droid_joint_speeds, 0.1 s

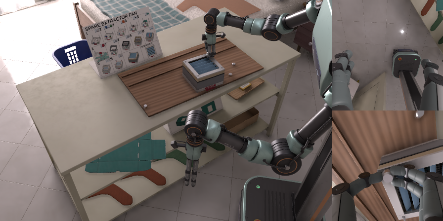R joints 31 30 56 26 -90 -129, 539 -498 117, 0 1 -100, -39 92 1, 11, tips 0 -16 129, 12 12 130, -12 13 130. L joints 21 14 94 15 -115 91, 512 318 193, 0 0 -100, 0 -100 0, 126, tips 0 75 145, 12 -74 147, -12 -74 147. Torso joints 853. Base. Camera 450 1028 1214, 15 -68 -71, -98 -20 -2

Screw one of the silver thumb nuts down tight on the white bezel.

[-0.01, 0.00, 0.01, 0.01, 0.01, 2.01, 1.00, 0.000, 0.000, 0.000, 0.000, 0.000, 0.000, 0.000, 0.000, 0.000, 0.00, 0.00, 0.00, 0.00, 0.00, 0.00, 0.00, 0.000, 0.000, 0.000, 0.000, 0.000, 0.000, 0.000, 0.000, 0.000, 0.000, 0.000, 0.000, 0.00]
